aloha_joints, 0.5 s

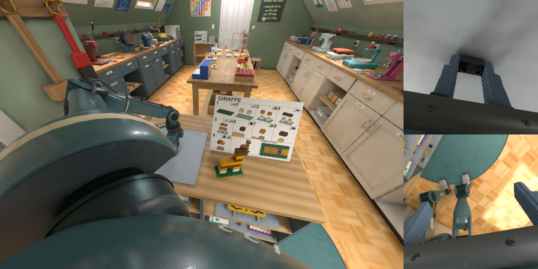R joints -24 133 30 118 -55 72 -137, 379 -263 316, 0 0 -100, 0 -100 0, 110. L joints 71 91 -105 91 90 -56 -46, 310 562 26, 1 0 -100, 72 69 1, 30. Torso joints 456. Base. Head 50 41. Camera 83 65 572, 48 58 -66, 77 -64 0
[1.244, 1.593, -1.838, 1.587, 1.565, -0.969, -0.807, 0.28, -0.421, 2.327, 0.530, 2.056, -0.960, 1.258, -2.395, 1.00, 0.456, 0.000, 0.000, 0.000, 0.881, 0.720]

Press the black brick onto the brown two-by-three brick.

[1.313, 1.663, -1.703, 1.725, 1.536, -1.179, -0.719, 0.00, -0.422, 2.328, 0.530, 2.055, -0.960, 1.258, -2.396, 1.00, 0.456, 0.000, 0.000, 0.000, 0.878, 0.721]
